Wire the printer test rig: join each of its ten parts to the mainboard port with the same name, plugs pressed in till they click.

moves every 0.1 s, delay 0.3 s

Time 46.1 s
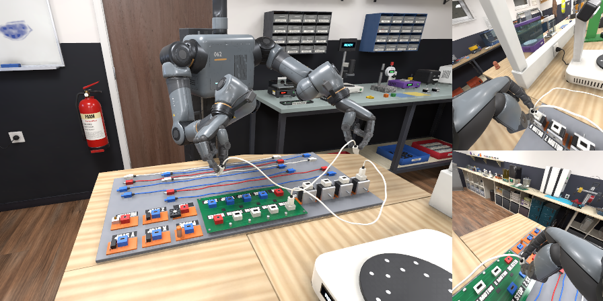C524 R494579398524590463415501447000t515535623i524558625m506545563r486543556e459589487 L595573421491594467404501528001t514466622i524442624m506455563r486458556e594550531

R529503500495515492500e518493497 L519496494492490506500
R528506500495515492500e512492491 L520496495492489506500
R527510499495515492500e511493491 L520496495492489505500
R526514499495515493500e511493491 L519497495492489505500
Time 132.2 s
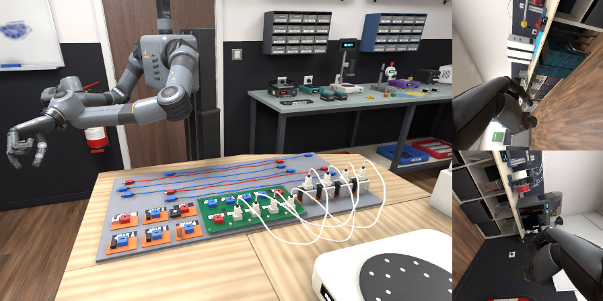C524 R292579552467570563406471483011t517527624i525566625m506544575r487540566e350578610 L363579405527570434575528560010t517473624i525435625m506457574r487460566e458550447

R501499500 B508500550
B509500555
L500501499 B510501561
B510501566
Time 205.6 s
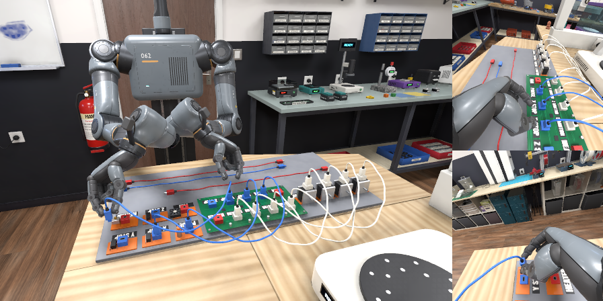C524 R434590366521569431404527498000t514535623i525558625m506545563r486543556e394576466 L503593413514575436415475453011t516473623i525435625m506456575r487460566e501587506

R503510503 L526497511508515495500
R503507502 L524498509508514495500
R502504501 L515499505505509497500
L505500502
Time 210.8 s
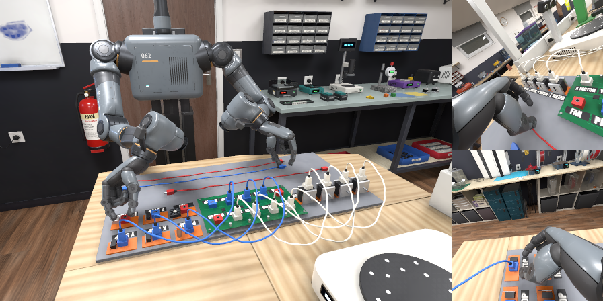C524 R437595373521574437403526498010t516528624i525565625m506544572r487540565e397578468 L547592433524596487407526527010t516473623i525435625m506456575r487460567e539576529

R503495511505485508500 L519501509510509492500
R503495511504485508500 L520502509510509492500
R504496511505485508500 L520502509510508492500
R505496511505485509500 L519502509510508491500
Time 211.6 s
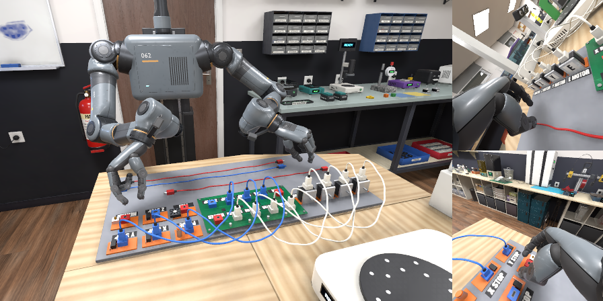C524 R440591383526588460411506455010t516527624i525565625m506544575r487540566e387580470 L565593441548587508427535559010t516473623i525435625m506456575r487460567e552562538

R507497510504487510500 L519503509510508492500e510479508
R507497510504487511500 L519504509509508492500
R507497510504487512500 L519508509508507493500
R508497511504488512500 L517510508507506494500
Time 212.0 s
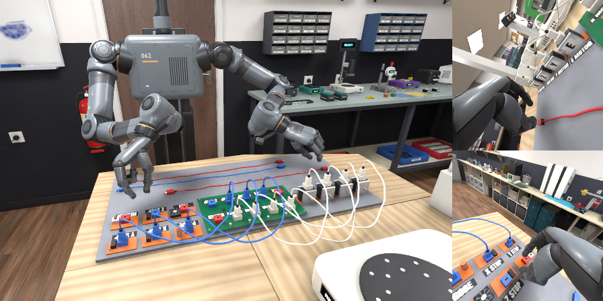C524 R443590388520594471422497438010t516527624i525565625m506544575r487540566e384578467 L574594445560579514440533573010t516473623i525435625m506456575r487460567e556555543

R508498511505488512500 L511512505504504496500
R508497511504488513500 L504512502
R508498511504489513500 L500507501
R508499511504490513500e503491491 L500502500
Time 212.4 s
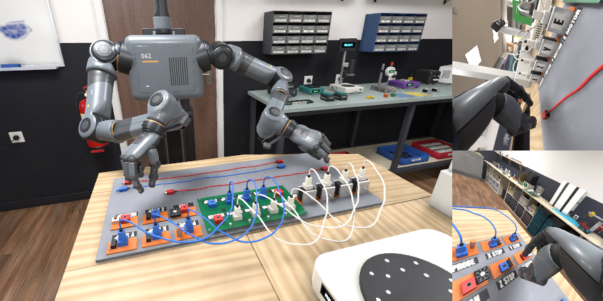C524 R446589393507598480437489423010t516527624i525565625m506544575r487540566e384576465 L583597449569570516451529582010t516473623i525435625m506456575r487460567e559547546

R508500511503490514500
R508500511502490514500
R509502512503490514500e514503504
R509503512503491515500e520511514
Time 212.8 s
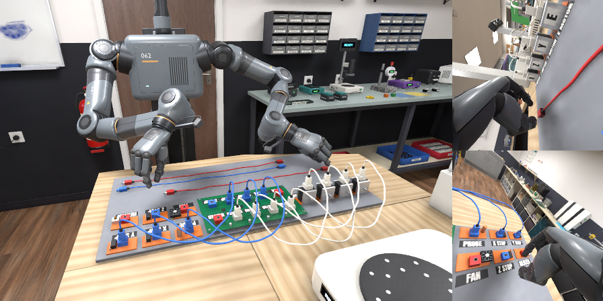C524 R449589398492599485452483414010t516527624i525565625m506544575r487540566e386573461 L583600449570570516451530582010t516473623i525435625m506456575r487460567e559548546

R509504512502491515500e520511516
R508505512501492515500e516508513
R507508512501492516500e513506510
R507509511500492516500e512504509
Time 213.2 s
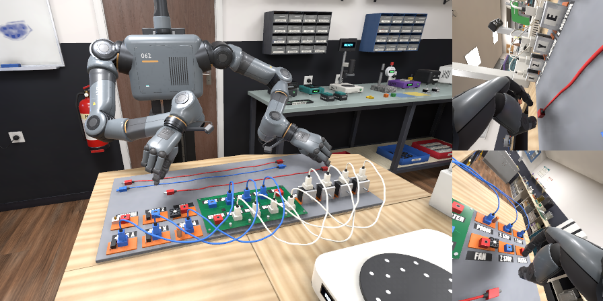C524 R452589403469594486472477407010t516527624i525565625m506544575r487540566e391574462 L583600449569570516451530582010t516473623i525435625m506456575r487460567e558548546

R506509509500493516500e510502507
R506511509500493516500e509501505
R506513510499494515500e508502505
R505514510499495513500e507502505
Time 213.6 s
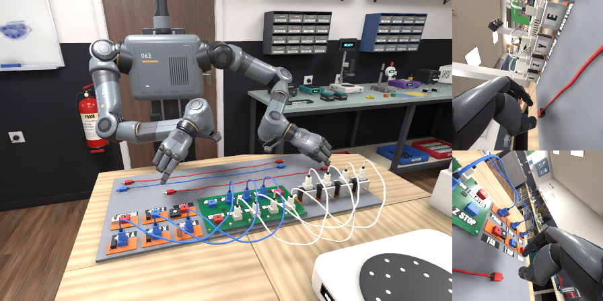C524 R455592408449584482489473404010t516527624i525565625m506544575r487540566e397577467 L583600449569570516451530582010t516473623i525435625m506456575r487460567e558548546

R504514509500497508500
R503512508
R501507505
hold
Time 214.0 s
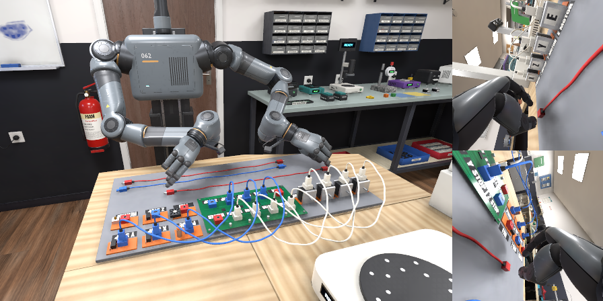C524 R457598412434571477503472404010t516527624i525565625m506544575r487540566e401577469 L583600449569570516451530582010t516473623i525435625m506456575r487460567e558548546

hold
R501506500 L500504500
R502511501 L501509500500501500500
R502513501 L501511500
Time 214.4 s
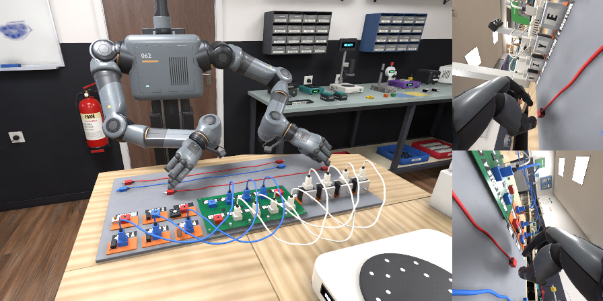C524 R457600414433571477504472404010t516527624i525565625m506544575r487540566e402578471 L583600449569570516451530582010t516473623i525435625m506456575r487460567e558548546

R501512501 L501511501
R500510501 L500508500
R500508500 L500506500
R499507499500500500500t503498501 Lt501500501
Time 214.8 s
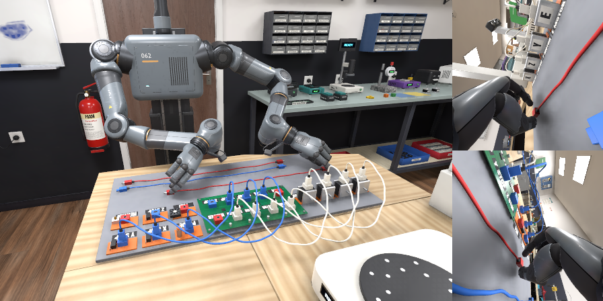C524 R458605414433571477504472404010t516527624i525565625m506544575r487540566e402579472 L584603449570570515452529583010t516473623i525435625m506456575r487460567e558549546

Lt502501501
Rt505500501i500496500 Lt502501501i500502500
Rt504503501i499494500 Lt502497501i500504500
Ri500494500
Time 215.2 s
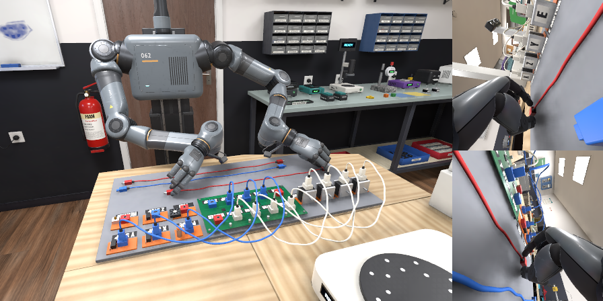C524 R459606415434571476504472404007t513530623i525565625m506544575r487540566e403579473 L583605449570570515452530583008t515471623i525435625m506456575r487460567e557551546

Rt504504501i500493500 Lt502496500i500504500
Rt504504500i499493499 Lt502495500i499504500
Lt502495500i499504500
Rt504510497i499488495m500500499r500500499 Lt502500500i500501500
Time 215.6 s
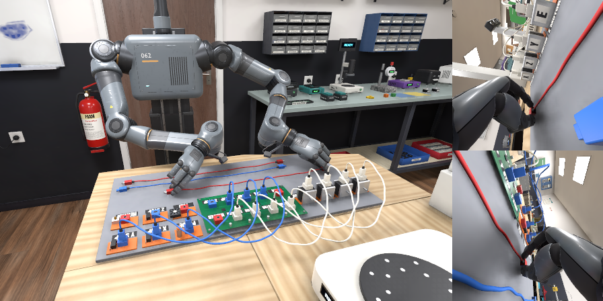C524 R459606415434571476504472404003t513532623i525560625m506544575r487540566e403579473 L583605449570570515452530583005t515469623i525438625m506456575r487460567e557551546

Rt505519494i498480491m500500497r500500497 Lt503491497i499510496m500500499r500500499
Rt506526490i498473486 Lt504482493i498519492m500500497r500500497
Rm500500497r500500497 Lt505475490i498523489
Ri498473486m500500497r500500497 Lm500500497r500500497
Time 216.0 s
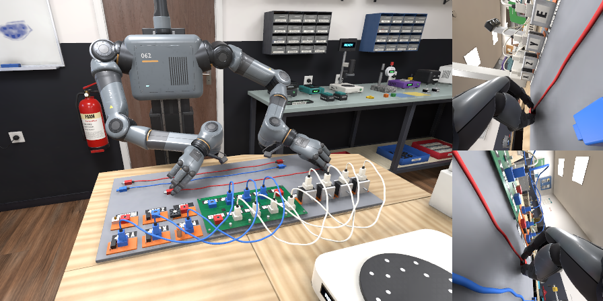C524 R459606414434571476504471404000t514535623i524558626m506544574r487540566e403579473 L583605449570570515452530583001t514466624i525441625m506456575r487460567e557551546

Rm500500497r500500497 Li498523489m500500497r500500497
R498504500m500500497r500500497 Lt508478491m500500497r500500497
R498502500 L500499499i498524488m500500497r500500497
R499499500t509522491m500500497r500501497 L499496499
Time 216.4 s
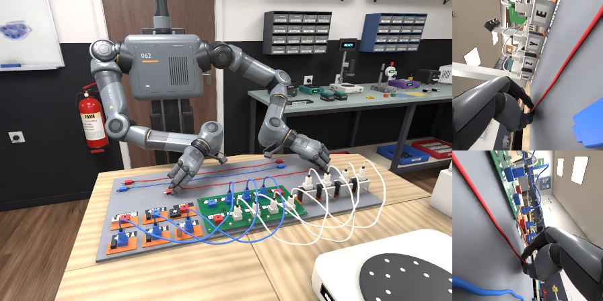C524 R459606414434571475504471404000t511537622i524557625m506544570r487540562e403579473 L584605449570570515452530583000t512463622i524442624m506456571r487460563e557551546

R500492500 L498489499t508481493i498521490m500500497r500499497
R502484501t510520493i498476489m500500497r500501498 L497483499t508488497i499514495m500500497e504490500
R503482502t509513496i499484493m500500497r500501498 L496482499t507491498i499511496m500500497r500499498
R504485502t509510498i499487495m500501498r500501499 L496484499i499511496m500500497r500499499
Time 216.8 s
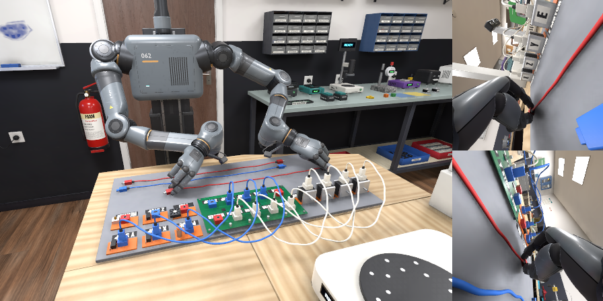C524 R459606414434571476504471404000t511537622i524557625m506544567r487541559e403579473 L583605449569570515452530583000t512463622i524442624m506456568r487460560e557550546

R503491500t508510497r500501499 L497491500m500499498r500499499
L499497500r500499499
Rt505513496
R500500501
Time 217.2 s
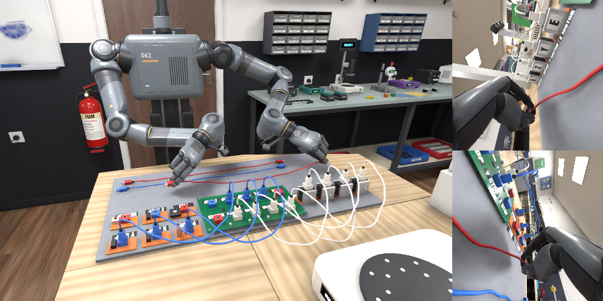C524 R460599415434571476504472404000t513534624i524557625m506545564r486542556e404577472 L582597448569570515452530583000t515466623i524442625m506456564r487458557e559547546

hold
L500499500
R500498499500500499500 L499498499500499501500
R497490495500502494500 L493489495497498506500
